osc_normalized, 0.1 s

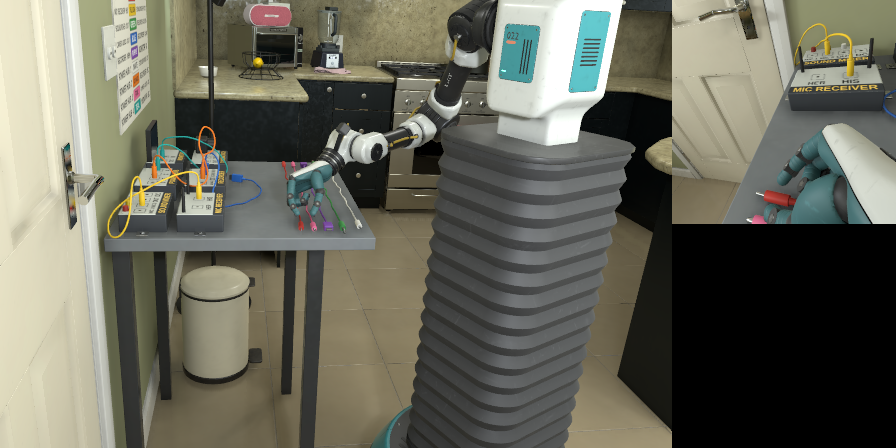R 388 -281 888, 35 64 -68, 88 -48 0, 11, tips 15 29 124, 15 65 125, 7 44 74, -10 40 66, -22 39 60. Base. Camera 1091 826 1338, -55 -76 -34, -82 57 6

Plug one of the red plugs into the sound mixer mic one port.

[0.027, 0.002, -0.037, 0.000, 0.000, 0.000, 0.78, 0.000, 0.000, 0.000, 0.000, 0.000, 0.000, 0.000, 0.000, 0.000, 0.000, 0.000, 0.000, 0.000, 0.000, 0.000, 0.000, 0.000, 0.000]
